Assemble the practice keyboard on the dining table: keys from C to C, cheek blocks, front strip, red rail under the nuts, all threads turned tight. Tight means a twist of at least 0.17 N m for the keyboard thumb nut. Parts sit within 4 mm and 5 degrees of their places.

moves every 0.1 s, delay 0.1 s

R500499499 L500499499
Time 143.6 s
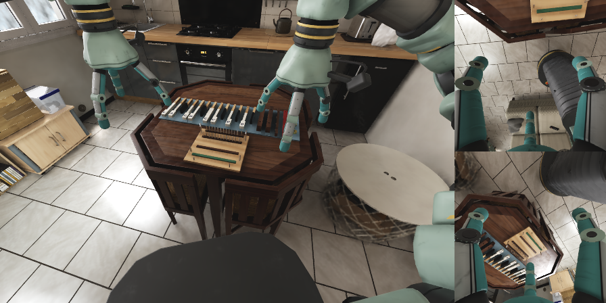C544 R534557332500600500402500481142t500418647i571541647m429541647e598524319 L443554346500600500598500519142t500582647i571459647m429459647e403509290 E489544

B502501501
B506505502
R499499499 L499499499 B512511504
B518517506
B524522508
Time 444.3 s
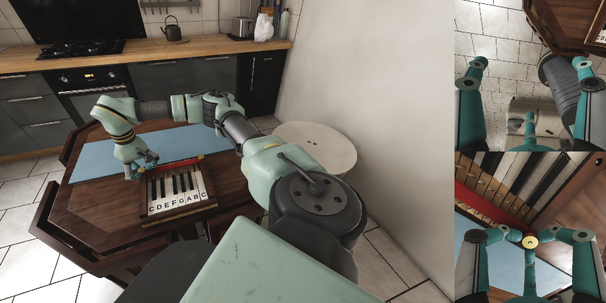C543 R425621352500600500416500446028t500477631i519511631m481510631e495564362 L379553270500600500555500583142t500582647i571459647m429459647e390508202 E444543

R500498498500431500500t500499501i502501501m499501501
R501498498500431500500
R501498498500430500500
R501499498500430500500
R501499499500430500500
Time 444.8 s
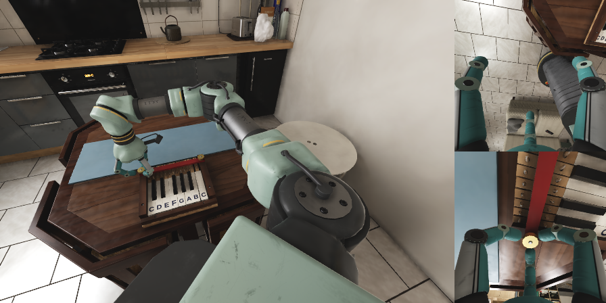C543 R425621352500600500510500400031t500476632i521512632m480512632e495558362 L379553270500600500555500583142t500582647i571459647m429459647e390508202 E444543

R501498499500430500500
R501498499500431500500
R501498499500431500500
R501499499500430500500
R501499499500430501500
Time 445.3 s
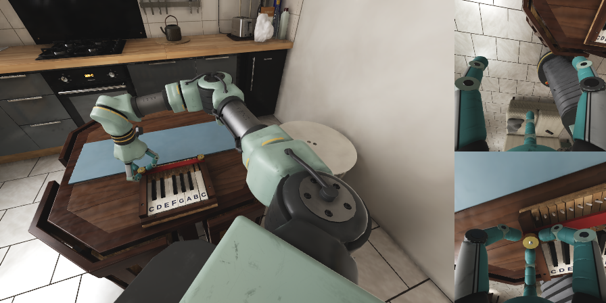C543 R425621352500600500593500463031t500476632i521512632m480512632e495552362 L379553270500600500555500583142t500582647i571459647m429459647e390508202 E444543

R501498499500430501500
R501498499500431500500
R501498500500431500500
R501499500500430500500
R501499500500430500500t500501500
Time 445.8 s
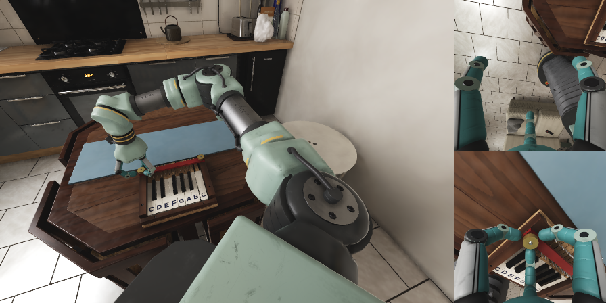C543 R426621352500600500576500566031t500476632i521512632m480512632e494548362 L379553270500600500555500583142t500582647i571459647m429459647e390508202 E444543

R501498499500430500500t500503499i497498499m503498499
R500498499500431500500t500502500i498499501m501499501
R500498499500430500500t500503498i496498498m504498498
R500499500500432500500t500502501i498499501m502499501
R500499499500441500500t500504501i497498501m503498501
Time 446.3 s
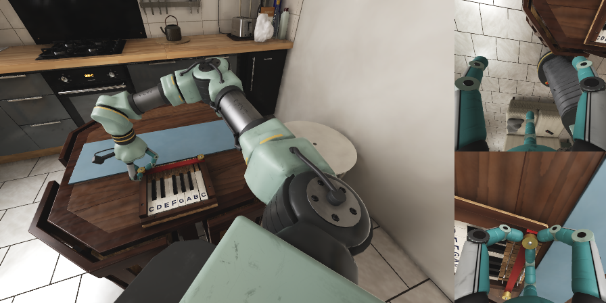C543 R426621352500600500476500597025t500479631i518510631m482510631e493544361 L379553270500600500555500583142t500582647i571459647m429459647e390508202 E444543

R500499500500454500500t500501501i500500501m500500501
R501499499500473500500t500504497i493496495m507496495
R501500499500492500500t500509493i487492490m515492489
R501499499500512500500t500508494i489494492m512494491
R501498499500529500500t500505497i493495495m508496495
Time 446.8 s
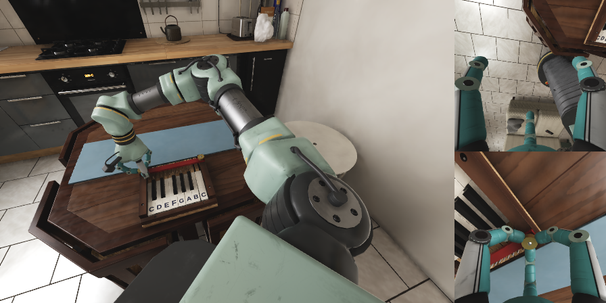C543 R425621353500600500432500573018t500482631i514508630m486508631e493542361 L379553270500600500555500583142t500582647i571459647m429459647e391508202 E444543

R501498498500546500500i494496496m506496496
R501498498500560500500t500504497
R501498498500567500500i494497497m505496497
R501498498501569500500t500505497i493496496m506495496
R501498498501570500500i492496495m507494495
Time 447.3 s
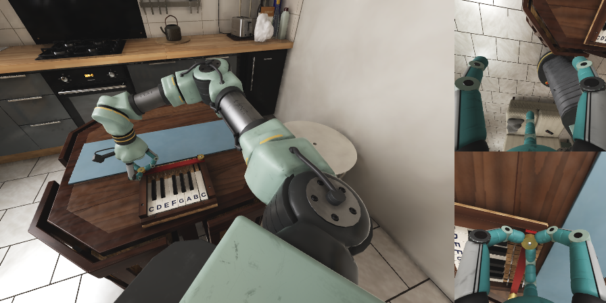C543 R426621352500600500506500600019t500482631i515508631m486509631e494545361 L379553270500600500555500583142t500582647i571459647m429459647e390508202 E444543

R500498498500570500500t500506496i491495494m508494494
R500498498500570500500
R500498498500570500500t500506497i492495495
R500498498501570500500
R499498498501570500500
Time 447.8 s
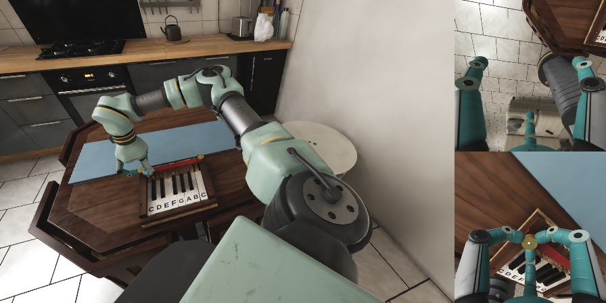C543 R426622352500600500592500540018t500482631i514508631m486509631e494548362 L379553270500600500555500583142t500582647i571459647m429459647e390508202 E444543

R499498498500570500500t500505497m507494495
R499498498500570500500e498515500
R499498499500569500500
R499498499501569500500i493496495
R499498499501570500500m506494495
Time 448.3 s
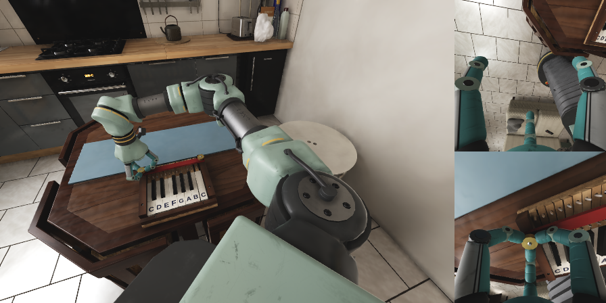C543 R426622352500600499578500437018t500482631i515508631m486509631e495554362 L378553270500600500555500583142t500582647i571459647m429459647e390508202 E444543

R499498499500570500500
R499498500500570500500
R499498500500570500500i493495495
R499498500501570500500
R500498500500570500500
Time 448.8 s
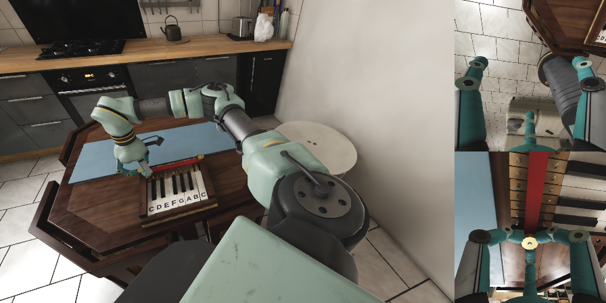C543 R425622352500600500479500402019t500482631i515508631m486509631e495559362 L379553270500600500555500583142t500582647i571459647m429459647e390508202 E444543

R500498500500570500500
R500498500500570500500
R501498500500570500500t500506496i491496495m507494495
R501498500500568500500
R501498500500559500500
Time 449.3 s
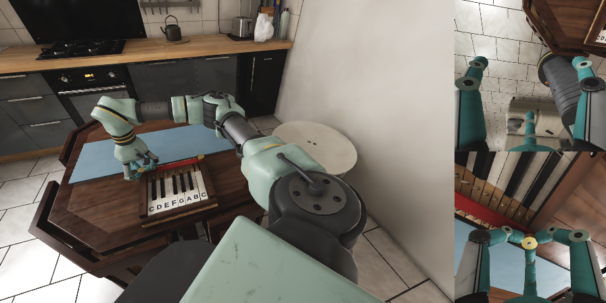C543 R425622352500600500403500474019t500482631i515508631m486508630e495565362 L379553270500600500555500583142t500582647i571459647m429459647e391508202 E444543

R501498500500546500500i492495495
R501498499500527500500
R501498499500512500500t500505497i493496496m506494496
Rt500503498i496497497m503496497
hold
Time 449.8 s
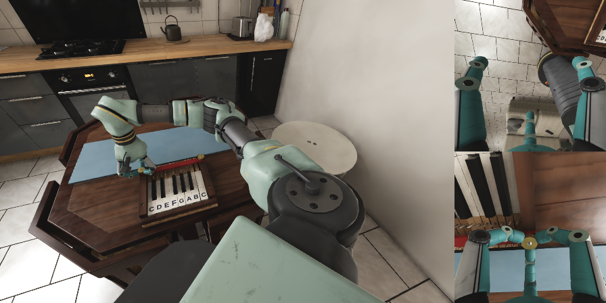C543 R425622352500600500404500527019t500481631i515508631m486508631e495569361 L379553270500600500555500583142t500582647i571459647m429459647e391508202 E444543

hold
R501497499500499500500t500502499i498499499m502498499
R501497499500496500500t500501500i499500500m501500500
R501497499500485500500t500499500i501501500m499501500
R501497499500471500500t500497500i502501500m498501500
R500498499500453500500t500496499i503501499m497501499
R500498499500440500500
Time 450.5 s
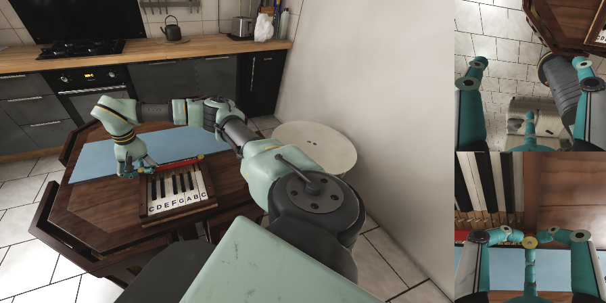C543 R425621352500600500401500510023t500479631i517510631m484509631e495568361 L379553270500600500555500583142t500582647i571459647m429459647e391508202 E444543

R500498499500433500500t500499500
R501498499500430500500t500500501i502501501m498501501
R501499498500430501500t500500501m498502501
R501499498500429501500i502501502m498502502
R501499498500430500500t500499501i501501501
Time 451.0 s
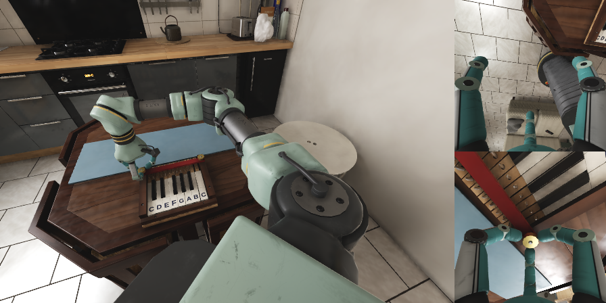C543 R425621352500600500439500421029t500477632i519511631m481511631e495561362 L379553270500600500555500583142t500582647i571459647m429459647e390508202 E444543

R500498499500430500500
R500498499500430500500
R501498498500429500500
R501498498500429500500
R501498499500429500500
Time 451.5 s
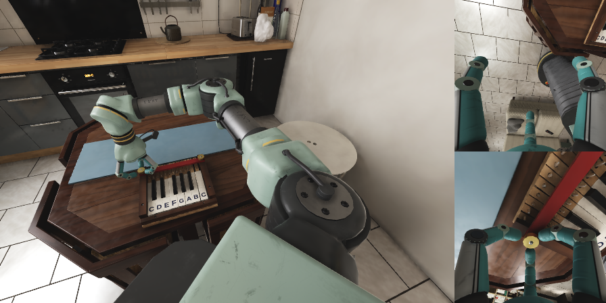C543 R425621352500600500543500410031t500476633i520512632m480512632e495556362 L379553270500600500555500583142t500582647i571459647m429459647e390508202 E444543

R501499499500430500500
R501499499500430501500
R501499499500430501500
R501498500500429501500
R501498500500429500500
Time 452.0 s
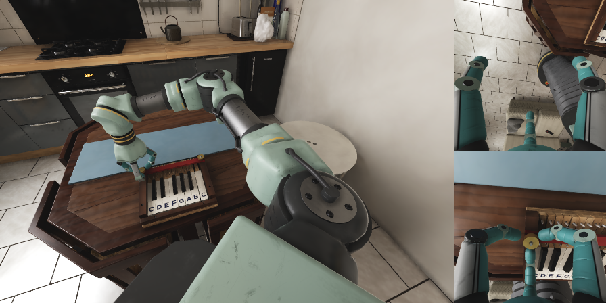C543 R425621352500600500600500498031t500476633i520512632m480512632e495550362 L379553270500600500555500583142t500582647i571459647m429459647e390508202 E444543

R501498499500430500500
R501498499500430500500
R501498499500430500500t500501500
R501499499500429500500t500504498i497498498m504498498
R501499500500430500500t500501500i500500501m501500500
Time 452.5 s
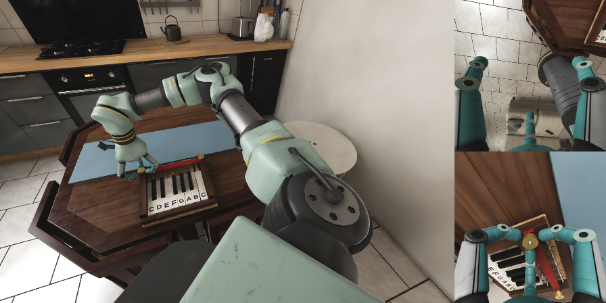C543 R426621352500600500546500589031t500476633i520512632m480512632e494546362 L379553270500600500555500583142t500582647i571459647m429459647e390508202 E444543

R500498500500430501500t500503499i496498498m504498498
R500498500500431500500t500502501i498499501m502499501
R500499499500440500500t500504501i496498501m503498501
R500499499500453500500t500504501m503498501
R501500499500473500500t500500499i499500500m501499500
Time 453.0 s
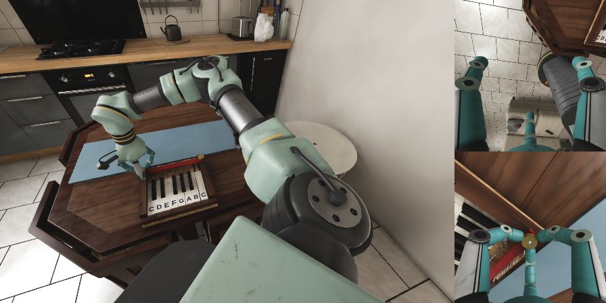C543 R425621353500600500444500583023t500480633i517510632m483510632e493543361 L379553270500600500555500583142t500582647i571459647m429459647e390508202 E444543

R501500499500492500500t500505496i492495494m508495494
R501500500500512500500t500511492i485491488m515492488
R501499499500529500500t500514491i482489485m518490485
R501498499500547500500i484490487m516490487
R501498498501560500500t500511493i486492489m513491490
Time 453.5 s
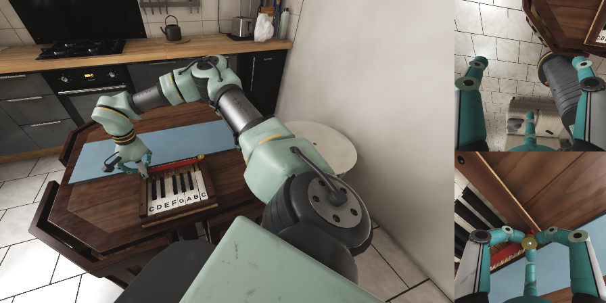C543 R426622353500600500438501578017t500482631i514508631m487509630e493543361 L379553270500600500555500583142t500582647i571459647m429459647e391508202 E444543

R501497498501568500500t500508496i490494493m508493494
R501497498501570500500t500509495i488493492m510492493
R501498498500570501500t500510494i487492490m511491491
R501498498500570501500t500511493i486491489m513490489
R500498498500570500500m512490490
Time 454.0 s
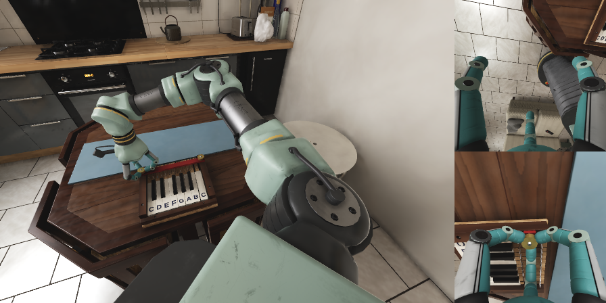C543 R426622352500600500534500594018t500482631i514508631m487509631e494546361 L379553270500600500555500583142t500582647i571459647m429459647e391508202 E444543

R500498498500571500500t500510494i487492490m511490491
R499498498500571500500
R499498498500570500500
R499498498500570500500
R499498498500570500500
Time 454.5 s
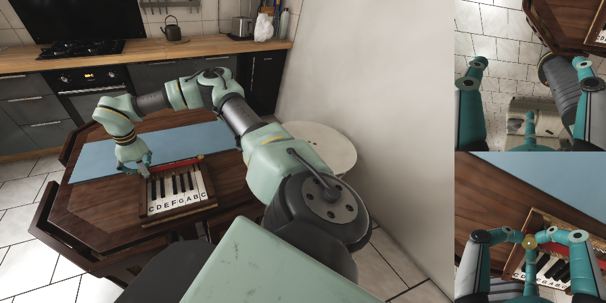C543 R426622352500600500599500512017t500482631i514508631m487509631e495550362 L379553270500600500555500583142t500582647i571459647m429459647e390508202 E444543

R499498499501571500500
R499498499500571499500
R499498499500570499500
R499498499500570500500i488492491m510490492
R499498500501570500500e496517498
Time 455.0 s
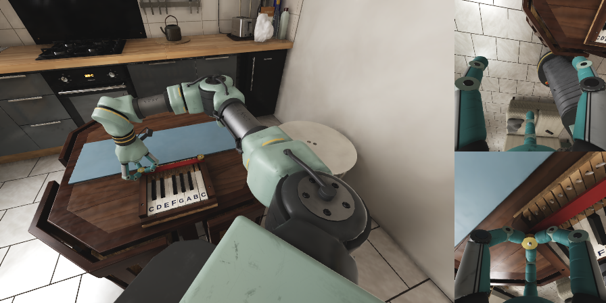C543 R426622352500600500555499417017t500482631i515508631m487509631e495555363 L378553270500600500555500583142t500582647i571459647m429459647e390508202 E444543

R499498500501571500500
R499498500500571500500i487493491m509490492
R500498500500571500500t500509494m508489492
R500498500500571500500i485495490
R501498500500569500500i485496491m506488493
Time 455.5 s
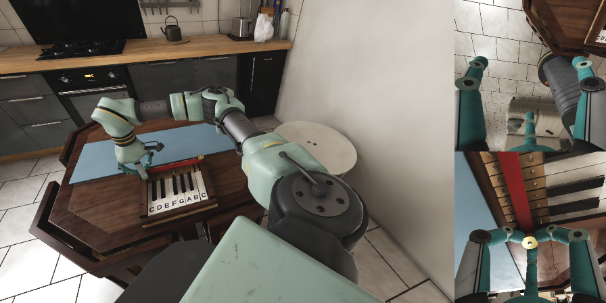C543 R425622352500600500451500413018t500482631i516506631m489510630e495562362 L379553270500600500555500583142t500582647i571459647m429459647e390509202 E444543

R501498500500560500500
R501498499500547500500i484498490m505486492
R501498499500528500500i483499490m504484492
R500498500500513500500i484501492m504482492
Ri486503493
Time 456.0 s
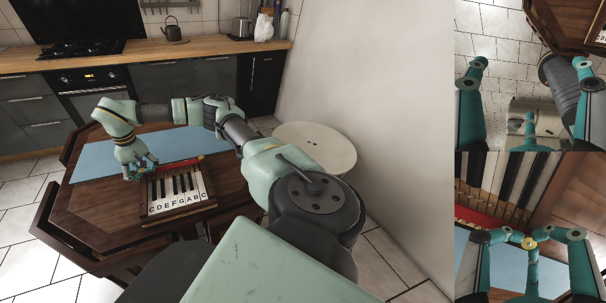C543 R425622352500600500402500478018t500482631i515502630m489513631e495567362 L379553270500600500555500583142t500582647i571459647m429459647e390509202 E444543

hold
hold
R500497500500507500500i485504493
R501497500500514500500
R501498500501524500500i484505492
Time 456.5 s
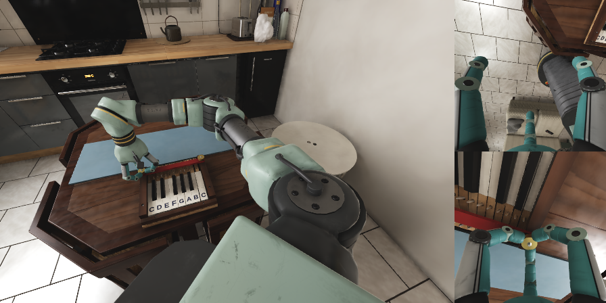C543 R425622352500600500401500486017t500482631i516502630m486509631e495568362 L378553270500600500555500583142t500582647i571459647m429459647e390509202 E444543

R501498500501529500500
R500498500500528500500
R500498501500523500500t500508495i483507492m507484490
R500498501500514501500
hold
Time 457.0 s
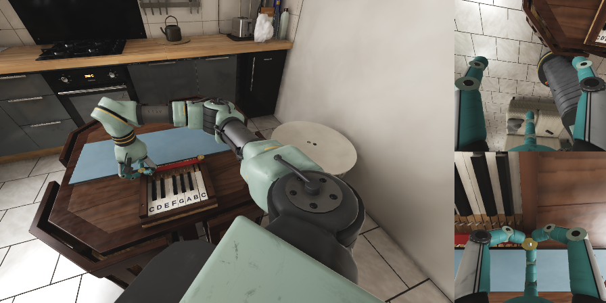C543 R425622352500600500403500523018t500482631i516502630m486510631e495570361 L379553270500600500555500583142t500582647i571459647m429459647e390509202 E444543

R501498501500503500500t500509495i483508492m508482490
hold
R501498500t500510494i482506491m509482488
R502498499500500500500t500508495i491497495m508489492
R502498499500497500500t500503498i499496499m502496498
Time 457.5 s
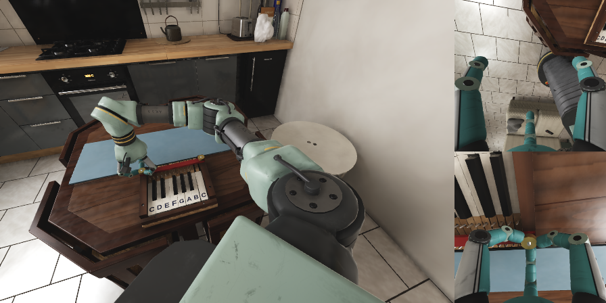C543 R425622353500600500404500526018t500481631i507515629m487509631e495570361 L379553270500600500555500583142t500582647i571459647m429459647e390509202 E444543

R501497498500493500500t500499500i505496501m498501500
R501497498500492500500t500498500i506497501m497501501
R501497498500493501500t500497500i506498501m496501500
Rt500497500i505500500m496501500
R501498499500498500500i504500500m497501500
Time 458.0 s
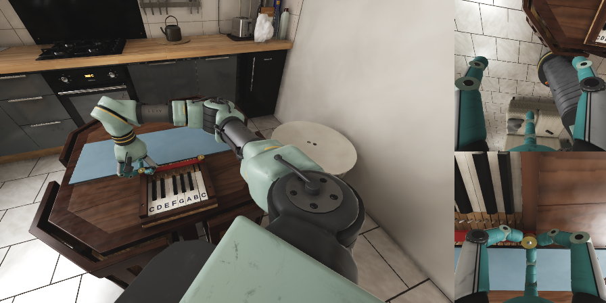C543 R425622352500600500402500518024t500478632i513513631m484511631e495569361 L379553270500600500555500583142t500582647i571459647m429459647e390509202 E444543

R501499499t500499500i504500500m498501500
Ri504499501m498501501
Rt500500501i504499502m498500501
R501497499m498500501
R501491499i502500501
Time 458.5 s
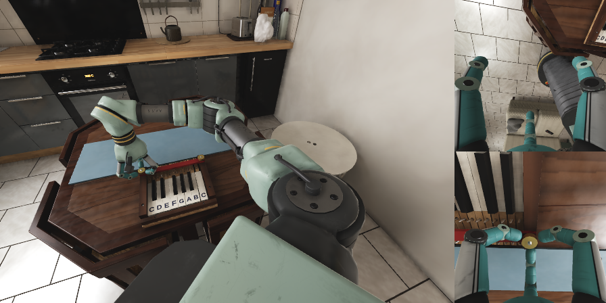C543 R425622352500600500401500517030t500476632i519512632m481512632e495569361 L379553270500600500555500583142t500582647i571459647m429459647e390509202 E444543

R501481499
R500466496m499500500
R500453492t500496500i504502500m496502500
R499444483t500490503i511506505m489506505
R499442476t500487509i514508512m486508512
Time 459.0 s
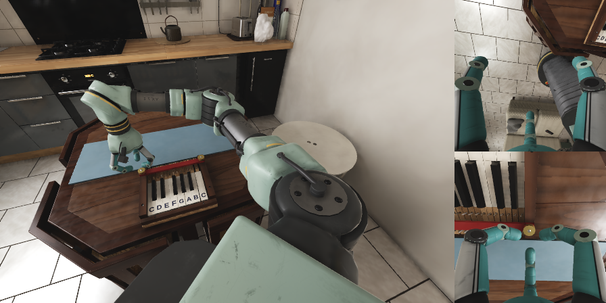C543 R425609351500600500401500517035t500474633i522513633m478513633e494563362 L379553270500600500555500583142t500582647i571459647m429459647e390509202 E444543

R499444472t500477513i520511513m480511513
R499447473t500476509i523513508m477513508
R499458478t500473504i524514503m475514503
R500471484t500472501i524514500m475514500
R501485491t500477501i520512500m480512500
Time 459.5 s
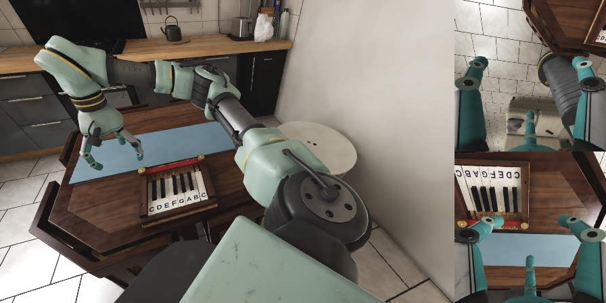C543 R425586340500600500401500517109t500439647i555532647m445532647e490548360 L379553270500600500555500583142t500582647i571459647m429459647e390509202 E444543

Rt500487500
Rt500494500
Rt500497499
hold
hold
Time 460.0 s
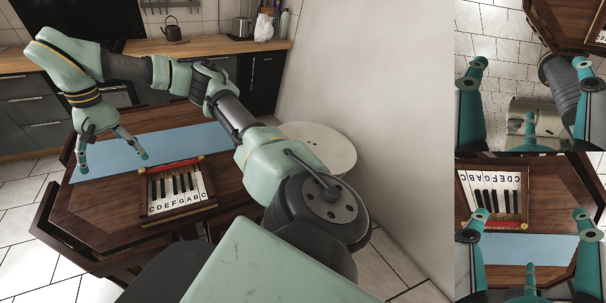C543 R425584339500600500401500517142t500419647i571541647m429541647e489545359 L379553270500600500555500583142t500582647i571459647m429459647e390509202 E444543

hold
hold
hold
hold
hold
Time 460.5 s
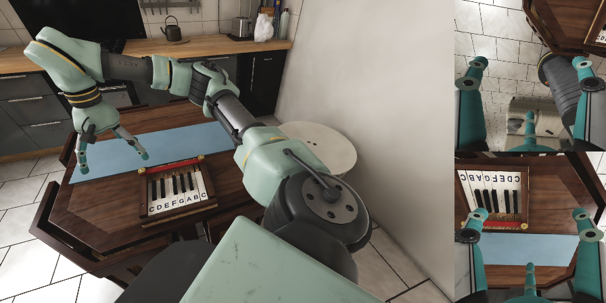C543 R425584339500600500401500517142t500418647i571541647m429541647e489545359 L379553270500600500555500583142t500582647i571459647m429459647e390509202 E444543

hold
hold
hold
hold
hold
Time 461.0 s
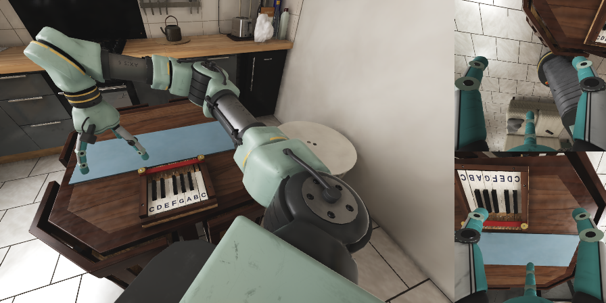C543 R425584339500600500401500517142t500418647i571541647m429541647e489546359 L379553270500600500555500583142t500582647i571459647m429459647e390509202 E444543

done
